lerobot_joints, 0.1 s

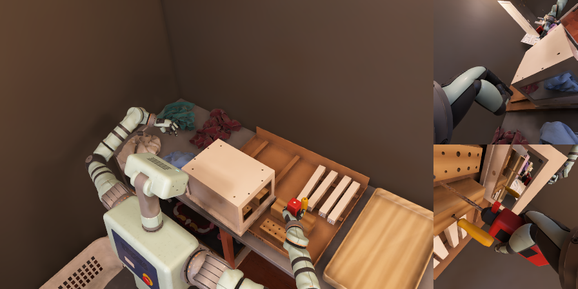R joints 25 81 -30 122 14 -12 -12, 536 -263 209, 96 -5 -28, 6 100 0, 13, tips 10 20 106, 19 51 100, 4 40 97. L joints 22 77 9 90 149 -79 -29, 496 390 301, 27 -38 -88, -51 73 -47, 0, tips 18 -37 67, 15 -40 104, 5 -37 62. Torso joints 220. Base. Camera -223 -627 1373, 50 52 -69, 65 -75 -9
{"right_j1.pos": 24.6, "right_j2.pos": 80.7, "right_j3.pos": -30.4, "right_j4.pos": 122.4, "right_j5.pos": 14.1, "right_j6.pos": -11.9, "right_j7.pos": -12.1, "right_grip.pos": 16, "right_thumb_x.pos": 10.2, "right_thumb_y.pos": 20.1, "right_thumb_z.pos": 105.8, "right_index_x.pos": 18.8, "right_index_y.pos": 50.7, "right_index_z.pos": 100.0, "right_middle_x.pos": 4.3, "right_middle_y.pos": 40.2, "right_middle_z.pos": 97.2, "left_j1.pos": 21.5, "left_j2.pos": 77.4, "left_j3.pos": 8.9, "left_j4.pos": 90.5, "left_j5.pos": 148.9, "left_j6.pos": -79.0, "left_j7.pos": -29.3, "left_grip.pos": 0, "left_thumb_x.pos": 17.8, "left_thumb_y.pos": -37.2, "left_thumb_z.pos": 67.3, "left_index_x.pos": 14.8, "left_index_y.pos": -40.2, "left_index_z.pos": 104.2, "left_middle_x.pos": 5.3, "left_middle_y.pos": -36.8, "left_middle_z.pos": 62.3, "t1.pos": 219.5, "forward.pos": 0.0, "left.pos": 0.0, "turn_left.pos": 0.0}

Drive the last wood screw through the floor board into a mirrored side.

{"right_j1.pos": 24.6, "right_j2.pos": 80.0, "right_j3.pos": -30.7, "right_j4.pos": 122.1, "right_j5.pos": 13.8, "right_j6.pos": -11.9, "right_j7.pos": -12.3, "right_grip.pos": 0, "right_thumb_x.pos": 12.2, "right_thumb_y.pos": 41.6, "right_thumb_z.pos": 101.9, "right_index_x.pos": 16.2, "right_index_y.pos": 29.1, "right_index_z.pos": 88.9, "right_middle_x.pos": 4.0, "right_middle_y.pos": 26.9, "right_middle_z.pos": 87.6, "left_j1.pos": 21.4, "left_j2.pos": 77.4, "left_j3.pos": 8.9, "left_j4.pos": 90.5, "left_j5.pos": 148.9, "left_j6.pos": -79.0, "left_j7.pos": -29.3, "left_grip.pos": 0, "left_thumb_x.pos": 17.8, "left_thumb_y.pos": -37.3, "left_thumb_z.pos": 67.1, "left_index_x.pos": 14.7, "left_index_y.pos": -39.4, "left_index_z.pos": 105.0, "left_middle_x.pos": 4.4, "left_middle_y.pos": -36.4, "left_middle_z.pos": 62.3, "t1.pos": 219.6, "forward.pos": 0.1, "left.pos": 0.0, "turn_left.pos": 0.0}
